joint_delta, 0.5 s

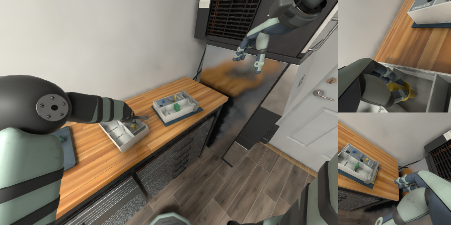R joints 170 -11 -54 76 -78 -46 34, 445 -287 1457, 0 1 -100, 100 0 0, 81, tips 13 -10 103, 18 89 104, 3 90 105, -11 90 102. L joints 138 -6 15 99 20 -2 15, 593 129 1090, 3 1 -100, -99 -16 -4, 7, tips 13 -28 104, 18 -46 105, 3 -49 105, -11 -42 102. Torso joints 841. Base. Head -8 43. Camera 137 -12 1579, 72 -10 -68, -14 -99 0

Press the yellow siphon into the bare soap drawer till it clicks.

R497501502496501500502500t500500500 L479497497495499515503493t501487496i499509497m501506497r500500500 B500500500
